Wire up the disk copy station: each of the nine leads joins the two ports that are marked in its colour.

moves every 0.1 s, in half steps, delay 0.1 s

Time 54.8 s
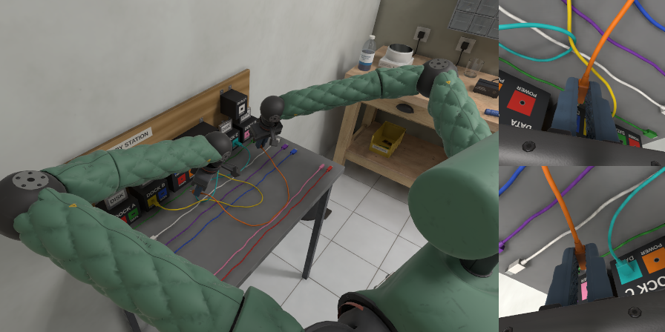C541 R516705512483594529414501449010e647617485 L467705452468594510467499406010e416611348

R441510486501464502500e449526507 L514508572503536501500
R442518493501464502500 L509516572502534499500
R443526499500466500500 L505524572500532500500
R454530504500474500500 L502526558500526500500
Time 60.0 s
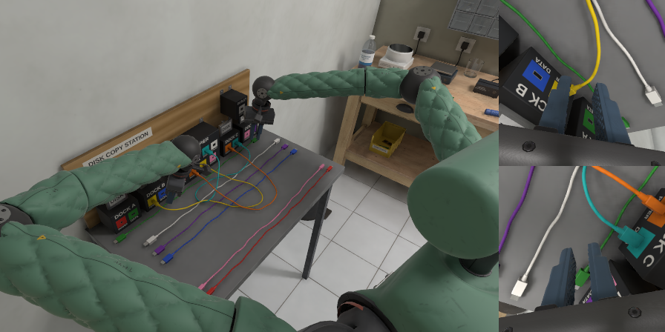C541 R515705526487599496401487498015e641624487 L443704437468594505507508401024e407614326

R524496524485530506500 L459496445502470499500e486512457
R524498524486530508500 L459498445502470499500e487510455
R522500524487530509500 L459500445503470501500
R519500526487530509500 L457502448503470501500
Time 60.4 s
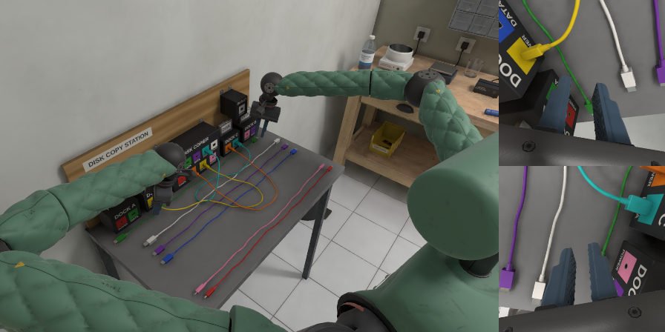C541 R519705531480598490403483519015e645627487 L435704427468595500527510404024e405615316

R514502526489530508500 L456504451503470501500
R512506530490530510500 L454510456503472501500
R510510531490530510500 L450514461503472501500e494518476
R506514533490530510500 L450518470503472501500e495512482
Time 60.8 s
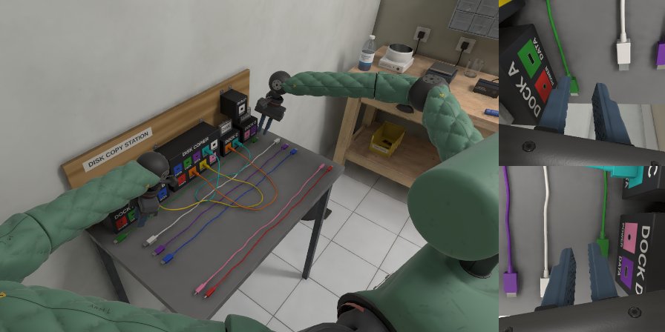C541 R522706537471595486412479542015e649631487 L424706417468595496547512413024e402619304

R500514534492528511500 L454520477503474501500
R496514527494522510500 L465518485503482501500
R499510519497514506500 L476512490501488502500
R500502509499506503500 L490502494500494500500
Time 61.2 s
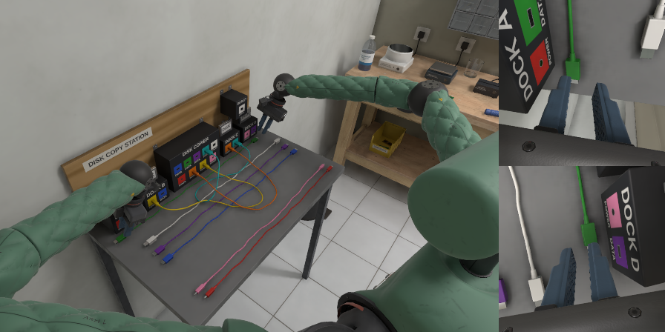C541 R521710544462592487423477559015e651635487 L415711412469595492561514422024e401622299

R504498503501502502500 L499496498500498500500
hold
hold
hold
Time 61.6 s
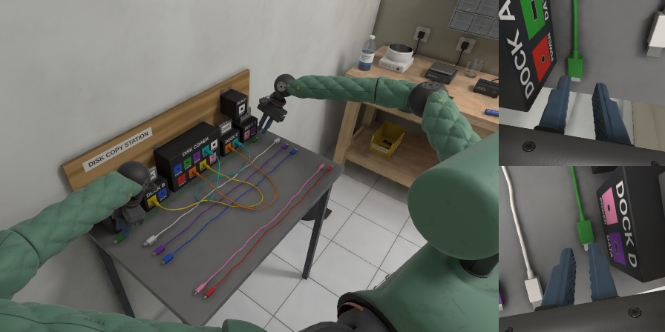C541 R521710545461591488424476561015e651636487 L414711412469595491563514423024e401622298

hold
L504496500
hold
R502496499
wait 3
R494502492 L504500503501496497500
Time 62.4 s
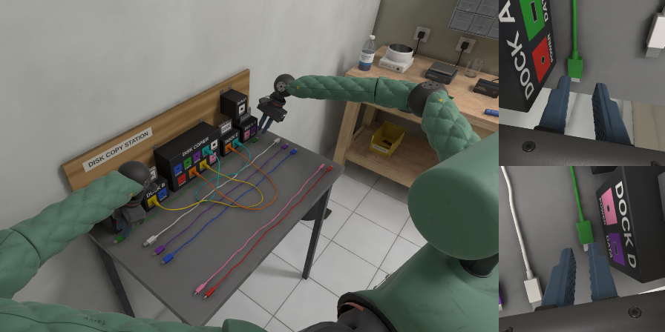C541 R521710545461591488424476561015e651636487 L414711412469595491563513423024e401622298

R484508486 L504506507503492494495
R474516482 L503512514507488492500
R470518478 L503516519510484488491
R469518476 L504518520510482485500
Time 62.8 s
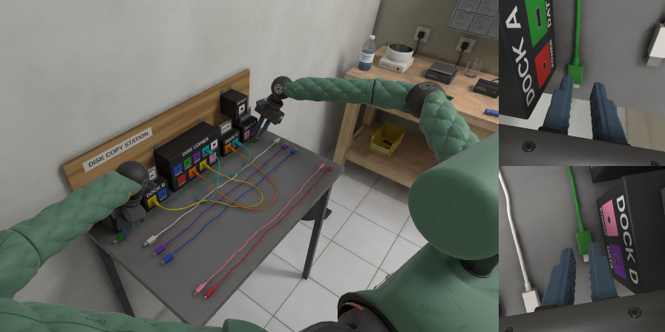C541 R518712543461591488424476561015e648637488 L414713414473596492567513427019e401623299

R473518478e458514502 L504516520509484486500
R481516485 L503516514507488492500
R492514493 L503514510506492494500
R499514498 L502516504
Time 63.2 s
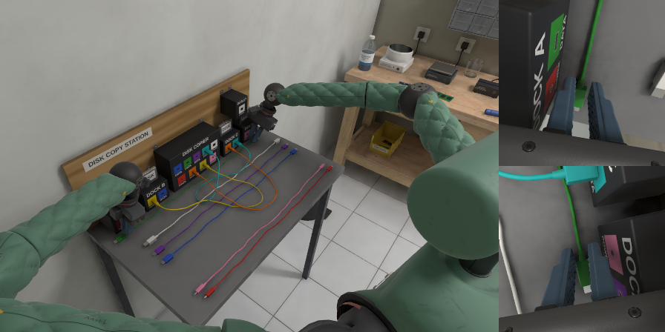C541 R511717538461591488424476561015e644638488 L414717418483598496576510436015e401626300

R502512499 L503516501
R502506499 L502508499
R503500501500502500500
R503500501500502500485 L502498499500500500485
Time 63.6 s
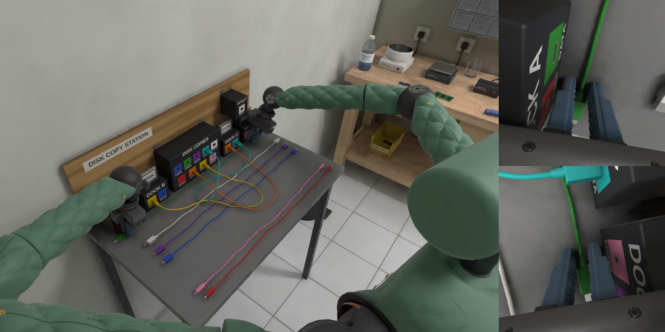C541 R511720538461591488424476561015e643640488 L414721419484599497577510438015e401628301

hold
hold
R502500499
R504500498 L504498498
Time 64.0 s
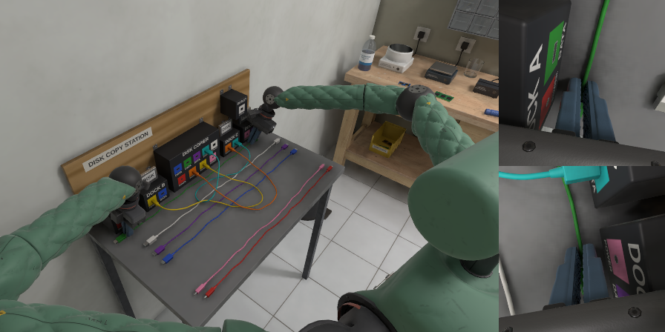C541 R511720538461591488425476561005e643640488 L414721419485599497577510438005e401628301

R511500492 L511498492
R521500484 L521496484e500500504
R529498478 L527496479e500496500
R532496474 L531496477
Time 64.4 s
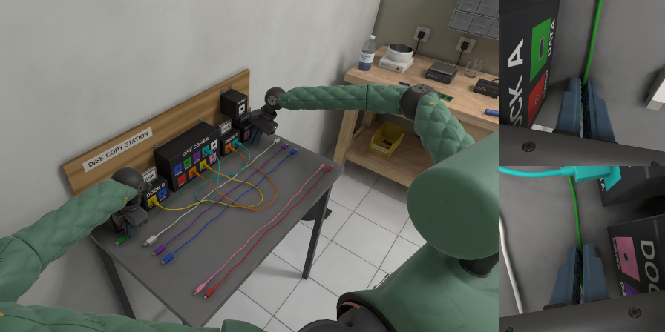C541 R513720536461591488425475561005e645640488 L417721417484599497577510438005e401628300

R529496478 L529496478
R524496481500500500521 L524496481500500500521
R514496488 L512496489
R507492496 L506494494
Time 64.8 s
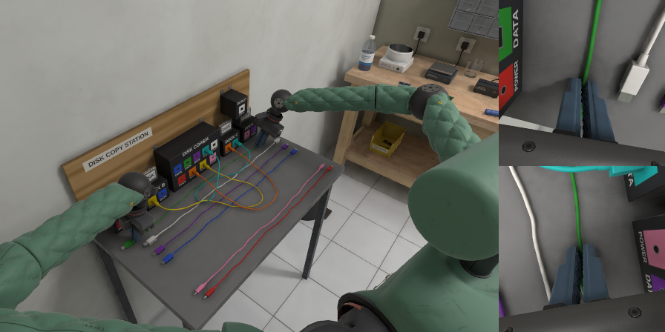C541 R518720532461591488425476561011e652639487 L422721413484599497577511438005e401628297

R504482500501500497500 L502490499
R503472501503500494500 L502486499
R505476502509500486500e461472503 L501478497496500502500
R508484502515500476500 L500474496495500503500
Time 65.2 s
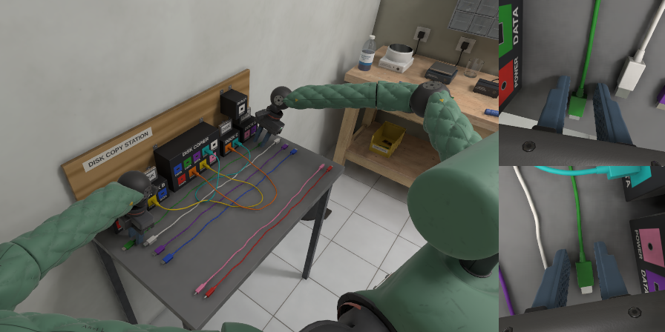C541 R519716532464593490424477561026e653636487 L422719412484599497577510438026e401627296

R509490504519502472500 L497476495492500502500
R509494504519502472500 L495484491488498502500
R510492506520500469500 L494486489484498504500
R510492506520498469500 L496488488484500504500
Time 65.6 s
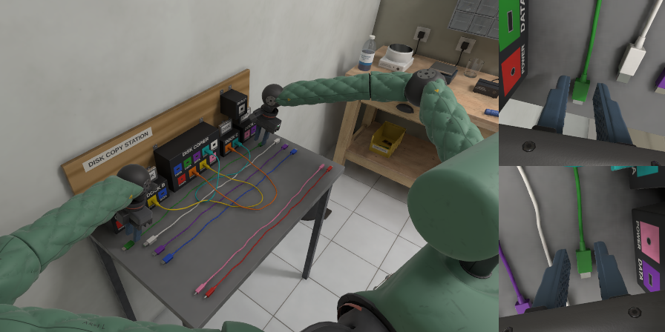C541 R520715533484599503421485559026e645626487 L421715411483598489578507438026e401625298

R510490506521498471500 L494486489485500506500
R512490505521498471500 L495486491487500505500
R509490504521498471500 L498486492488500504500
R507488505520498474500e432478491 L498490492490500503500
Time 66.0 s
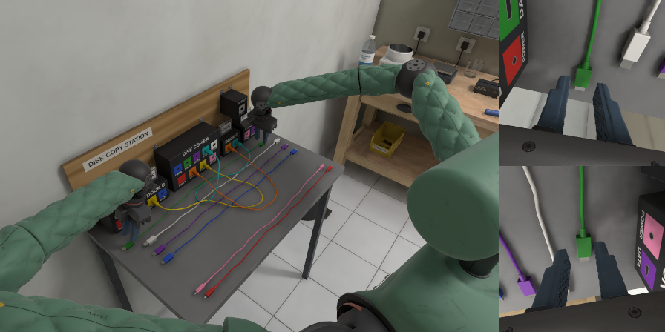C541 R522714535506598518417495556026e634618486 L419713409480596479578502437026e401623302

R509490504515498481500 L499492494492500502500
R506490503511498487500 L500492496494500501500
R505496502505498493500
hold
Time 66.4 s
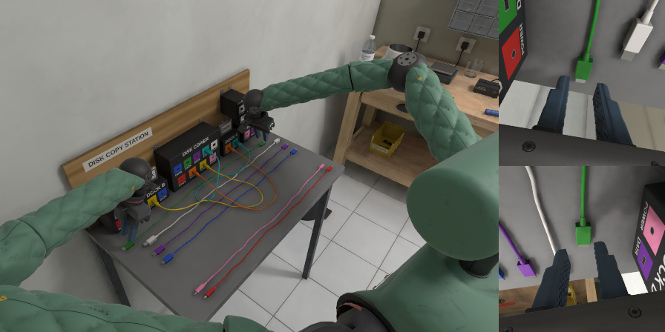C541 R523712536518594529416500555026e626612484 L419712408479594474578500437026e402622304

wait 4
R504498498
hold
hold
hold
R500508500500506500500 L503510501501496502500
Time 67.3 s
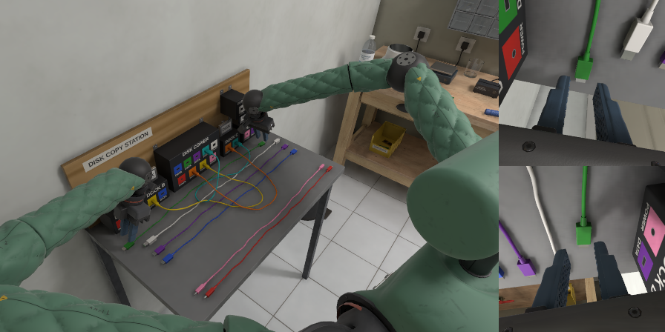C541 R523712536519594529416500554026e626612484 L418712408479594474578500437026e402622304

R498520501500512500500 L503522501501494502500
R498528501500512500500 L502528499498494501500e503508530
R498528501500512500500 L502526499498494501500
R499522503 L504520500500496500500
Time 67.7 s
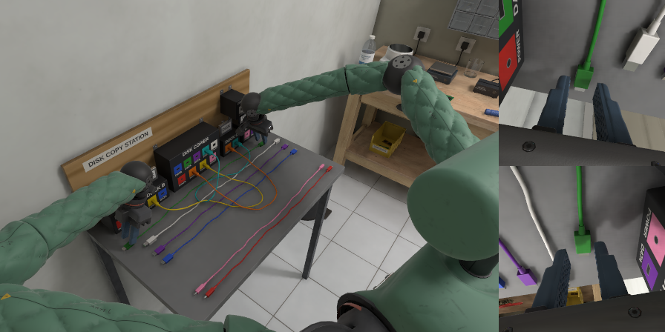C541 R522716536521594527420500560026e623615484 L418717408479594473580500440026e402623306

R502516499501502502500 L504514498
R504508498 L504506498
hold
hold
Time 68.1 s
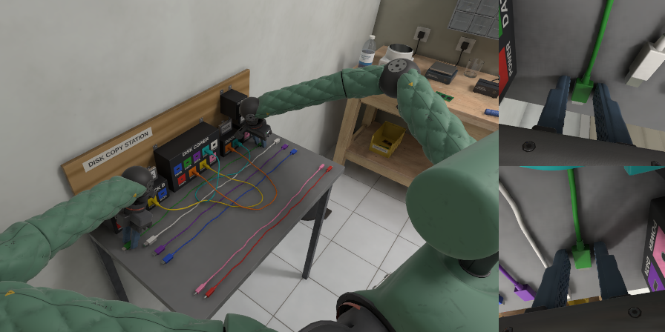C541 R522721537521594527422500562026e622617484 L418721408480594472581500441026e402624307

R502498499500500500474 L502498499500500500474
hold
hold
hold
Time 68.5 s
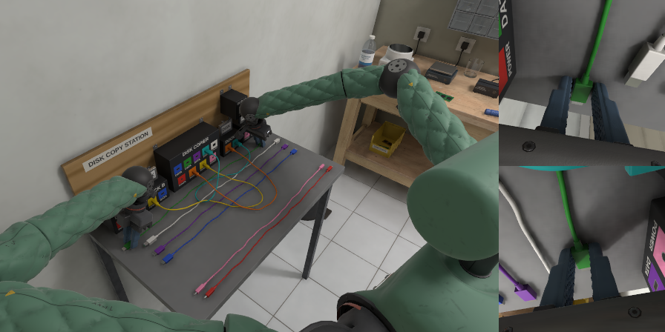C541 R522721536521594527422500562016e621617484 L419721408480594472581500441017e402625307

R502496499 L502494499
R504482495500498500500 L504480498500504500500
R510466488500494500500 L506464499500508500500
R522458473500482500500 L513456495501518502500
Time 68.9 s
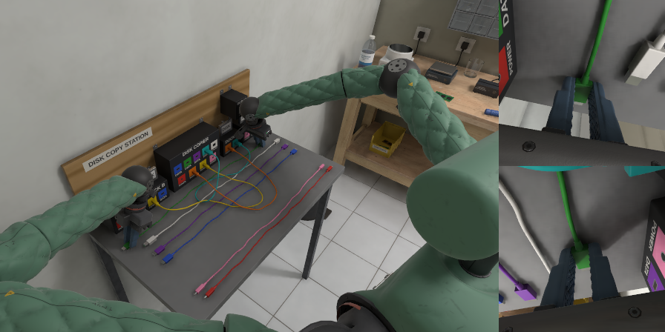C541 R522719536521594527421500561016e623615484 L419719408479594473579500439016e402623306

R529462457500472500500e536478499 L517458493500530500500
R529464448500466500500e539474497 L518462495500534500500
R524468444500464500500e537478496 L517468498500536500500
R510468442500464500500 L517476498498538501500
